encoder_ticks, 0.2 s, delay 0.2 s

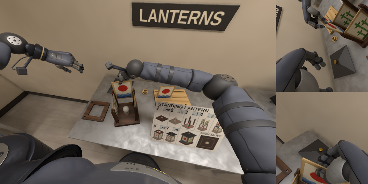R joints 84 2 -88 90 53 -61 81, 502 213 301, -11 35 -93, 93 37 3, 0, tips 15 40 125, 23 55 125, 6 55 126, -10 41 58, -21 38 54. L joints 79 93 -70 98 120 -65 -80, 476 467 371, 40 12 -91, -29 96 0, 50, tips 15 -14 124, 23 -80 125, 6 -79 125, -10 -40 66, -21 -39 60. Torso joints 779. Base. Head 12 50. Camera 125 16 706, 62 13 -77, 21 -98 0
3001,2070,1052,3070,2646,1359,2970,0,15,40,125,23,55,125,6,55,126,-10,41,58,-21,38,54,2949,3106,1249,3165,3415,1309,1135,50,15,-14,124,23,-80,125,6,-79,125,-10,-40,66,-21,-39,60,779,0,0,2048,2186,2622

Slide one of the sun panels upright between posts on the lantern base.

2933,2068,997,3045,2564,1418,2996,0,17,56,119,22,49,123,5,47,122,-10,41,57,-20,38,54,2949,3107,1250,3165,3415,1309,1135,50,15,-15,124,24,-80,125,6,-79,125,-10,-40,65,-21,-39,60,779,0,0,2048,2184,2623
